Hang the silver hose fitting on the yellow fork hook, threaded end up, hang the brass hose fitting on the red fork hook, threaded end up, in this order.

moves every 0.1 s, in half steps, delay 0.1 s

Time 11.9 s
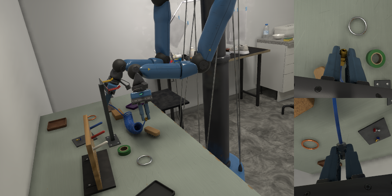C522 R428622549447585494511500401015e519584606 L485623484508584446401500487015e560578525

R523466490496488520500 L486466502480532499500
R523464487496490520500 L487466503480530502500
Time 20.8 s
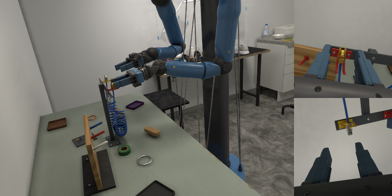C522 R455575544420511441559500419046e548575644 L456579493407511465465500594046e589584528

L567484524
L568484525
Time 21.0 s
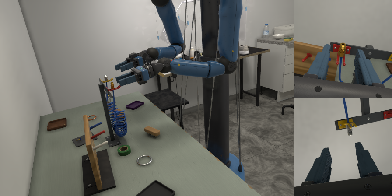C522 R455575544420511441559500420046e548575644 L464577496407511465465500594046e596585529

L557486522501500501500
L543490515
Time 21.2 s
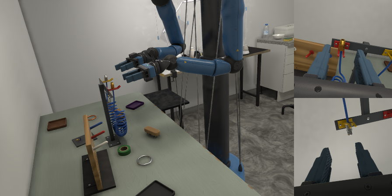C522 R455575544420511441559500420046e548575644 L470576498407511465465500594046e603584530

L526494509
L511496504
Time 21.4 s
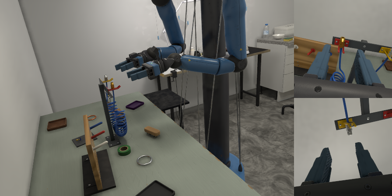C522 R455575544420511441559500419046e548575644 L474575499407511465465499594046e606584530

L501500501
hold
